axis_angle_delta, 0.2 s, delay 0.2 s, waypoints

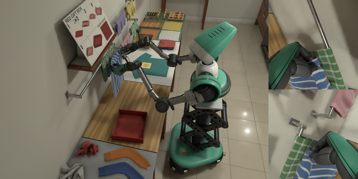R 708 -109 406, 72 67 -18, 53 -70 -48, 0, tips 14 46 124, 22 51 126, 2 48 124, -12 47 122, -28 49 110. L 711 98 407, 71 -68 -17, -54 -68 49, 0, tips 14 -42 124, 22 -50 126, 4 -47 126, -12 -47 121, -28 -49 110. Base. Camera 193 1238 1303, 22 -70 -68, -97 -25 -6

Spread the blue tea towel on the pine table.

right position: 0.6 -0.1 -2.8; rotation: 0.02 1.00 -0.01 2.7; thumb: 0.8 4.0 -2.6; index: -0.4 -2.8 -1.4; middle: 0.3 -1.0 -0.6; ring: 0.0 0.0 0.0; little: 0.0 0.1 0.0
left position: 0.6 0.0 -2.9; rotation: -0.15 0.99 0.00 2.5; gripper: 0.0; thumb: 0.7 -4.1 -2.6; index: -0.3 2.5 -1.3; middle: 0.1 1.3 -0.8; ring: 0.0 0.0 0.0; little: 0.0 -0.1 0.0
base: 0.0 -0.1 0.0
